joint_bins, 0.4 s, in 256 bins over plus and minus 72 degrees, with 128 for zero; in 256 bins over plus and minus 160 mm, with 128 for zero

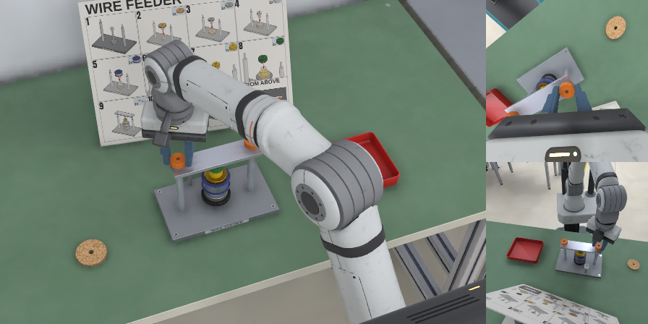R joints -4 23 81 0 76 -135, 618 39 1015, 0 0 -100, 66 76 0, 29. Torso joints 371. Camera -191 506 2099, 52 -39 -76, -59 -81 2

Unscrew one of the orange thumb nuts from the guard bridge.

128 128 128 128 128 81 43 128
